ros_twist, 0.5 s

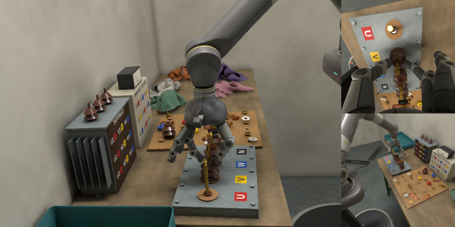R 585 375 107, 1 0 -100, 97 -26 1, 29, tips 0 -29 175, 30 100 175, 0 23 178, -30 98 176. Camera 546 1253 573, 14 -93 -35, -99 -11 -10

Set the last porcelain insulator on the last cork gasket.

twist: {linear: {x: 0.017, y: -0.064, z: 0.122}, angular: {x: -0.01, y: 0.01, z: 0.26}}
gripper: {position: 0.038}
thumb: {thumb_x: 0.000, thumb_y: -0.003, thumb_z: 0.000}
index: {index_x: 0.000, index_y: 0.042, index_z: -0.029}
middle: {middle_x: 0.000, middle_y: 0.011, middle_z: 0.000}
ring: {ring_x: 0.000, ring_y: 0.041, ring_z: -0.027}
